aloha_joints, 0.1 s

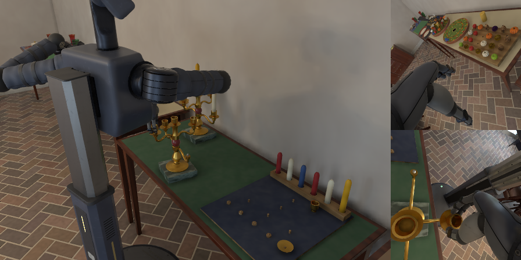R joints 77 1 -96 113 97 -93 -101, 260 43 269, 22 15 -96, -81 -52 -26, 30, tips 17 24 124, 24 69 125, 6 70 125, -11 43 56, -22 41 51. L joints 103 141 -82 133 68 -81 42, 200 579 423, 0 0 -100, -62 -78 0, 96, tips 15 12 123, 21 -106 124, 4 -106 125, -13 -107 122, -28 -104 102. Torso joints 811. Camera -570 -929 889, 67 59 -45, 65 -76 -3
[1.793, 2.453, -1.438, 2.329, 1.195, -1.408, 0.738, 1.00, 0.015, 0.012, 0.123, 0.021, -0.106, 0.124, 0.004, -0.106, 0.125, -0.013, -0.107, 0.122, -0.028, -0.104, 0.102, 1.346, 0.024, -1.679, 1.965, 1.691, -1.623, -1.755, 0.31, 0.017, 0.024, 0.124, 0.024, 0.069, 0.125, 0.006, 0.070, 0.125, -0.011, 0.043, 0.056, -0.022, 0.041, 0.051, 0.811]

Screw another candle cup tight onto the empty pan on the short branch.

[1.793, 2.452, -1.438, 2.329, 1.195, -1.408, 0.739, 1.00, 0.015, 0.012, 0.123, 0.021, -0.106, 0.124, 0.004, -0.106, 0.125, -0.013, -0.107, 0.122, -0.028, -0.104, 0.102, 1.357, -0.038, -1.704, 1.977, 1.636, -1.760, -2.174, 0.30, 0.017, 0.024, 0.124, 0.024, 0.068, 0.124, 0.006, 0.069, 0.125, -0.011, 0.043, 0.056, -0.022, 0.041, 0.051, 0.811]
